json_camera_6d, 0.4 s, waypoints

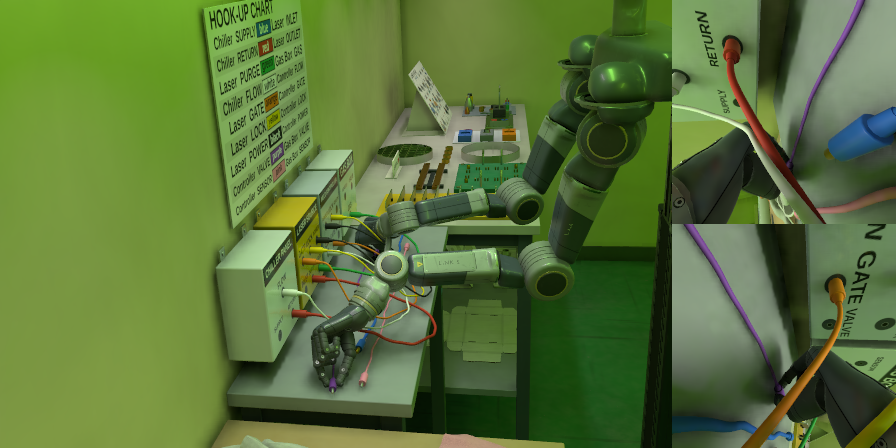R 108 70 1889, 29 41 86, -92 -13 37, 0, tips 13 36 124, 16 58 126, 6 44 67, -10 40 59, -21 40 54. L -6 287 1319, 0 90 -43, 100 -1 -2, 1, tips 13 -35 124, 16 -57 125, 6 -45 67, -10 -40 59, -21 -40 53. Base. Camera 730, -8 -94 -34
{"right": {"position": [0.108, 0.070, 1.889], "rotation": [-0.266, 0.902, -0.341, -0.919, -0.130, 0.372], "gripper": 0.000, "thumb": [0.013, 0.036, 0.124], "index": [0.016, 0.058, 0.126], "middle": [0.006, 0.044, 0.067], "ring": [-0.010, 0.040, 0.059], "little": [-0.021, 0.040, 0.054]}, "left": {"position": [-0.006, 0.287, 1.319], "rotation": [0.023, 0.425, 0.905, 1.000, -0.009, -0.021], "gripper": 0.001, "thumb": [0.013, -0.035, 0.124], "index": [0.016, -0.057, 0.125], "middle": [0.006, -0.045, 0.067], "ring": [-0.010, -0.040, 0.059], "little": [-0.021, -0.040, 0.053]}, "base": [0.000, 0.000, 0.000]}

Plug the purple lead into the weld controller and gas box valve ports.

{"right": {"position": [0.113, 0.032, 1.870], "rotation": [-0.219, 0.900, -0.378, -0.944, -0.096, 0.317], "gripper": 0.000, "thumb": [0.016, 0.047, 0.120], "index": [0.018, 0.046, 0.121], "middle": [0.007, 0.044, 0.063], "ring": [-0.011, 0.042, 0.056], "little": [-0.021, 0.041, 0.051]}, "left": {"position": [0.004, 0.246, 1.307], "rotation": [0.080, 0.403, 0.912, 0.996, -0.001, -0.087], "gripper": 0.000, "thumb": [0.016, -0.045, 0.121], "index": [0.018, -0.047, 0.121], "middle": [0.006, -0.045, 0.063], "ring": [-0.011, -0.042, 0.056], "little": [-0.021, -0.041, 0.051]}, "base": [0.000, 0.000, 0.000]}
